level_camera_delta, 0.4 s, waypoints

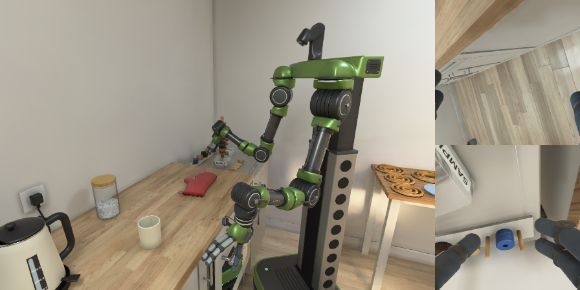R -50 527 1648, -41 90 17, -50 -6 -87, 55, tips 0 -37 145, 12 36 147, -12 36 146. L 8 578 613, -55 74 -40, 59 68 44, 126, tips 0 75 145, 12 -74 147, -12 -74 147. Base. Camera 1513, 0 28 96, 100 1 0

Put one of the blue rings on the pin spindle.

R406526563501555494499t500500501i500499500m500500500 L500500500 B500500500
